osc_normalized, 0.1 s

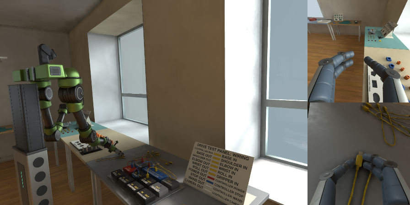R 648 -21 12, 54 -49 -68, -41 -86 29, 18, tips 0 -17 145, 12 17 146, -12 17 146. L 466 639 422, 15 92 -35, 98 -19 -8, 24, tips 0 21 145, 12 -19 146, -12 -20 147. Base. Camera -547 -1362 719, 79 60 -11, 60 -80 -5

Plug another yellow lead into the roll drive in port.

[0.000, 0.000, 0.000, 0.000, 0.000, 0.000, 1.00, 0.000, 0.036, -0.020, 0.000, -0.027, -0.011, 0.000, -0.035, -0.012, 0.000, 0.000, 0.000, 0.000, 0.000, 0.000, 0.62, 0.000, 0.000, 0.000, 0.000, 0.000, 0.000, 0.000, 0.000, 0.000, 0.000, 0.000, 0.000]
